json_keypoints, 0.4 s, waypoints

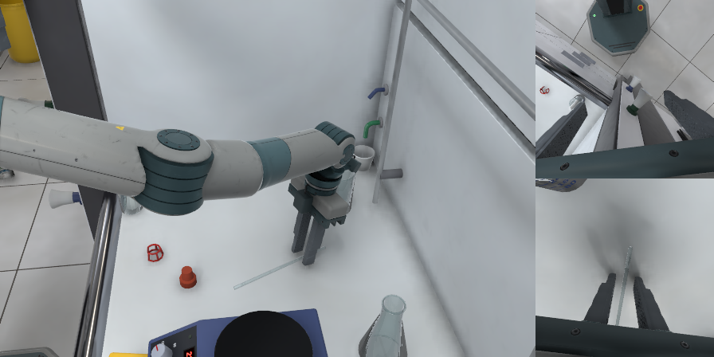R 576 -639 18, -17 7 -98, -36 -93 0, 30. L 363 -3 398, 0 0 -100, 0 100 0, 128. Camera -66 -1047 813, 62 48 -62, 62 -79 0
{"right": {"points": [595.9, -647.0, 135.9, 584.7, -615.5, 17.9, 566.6, -662.4, 17.8]}, "left": {"points": [363.1, -3.1, 517.9, 362.8, 71.1, 398.1, 362.8, -76.9, 397.8]}}

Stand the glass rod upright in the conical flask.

{"right": {"points": [596.0, -647.1, 129.9, 584.8, -615.5, 11.9, 566.5, -662.3, 11.9]}, "left": {"points": [362.4, -3.1, 517.6, 362.2, 71.0, 397.7, 362.2, -77.0, 397.5]}}
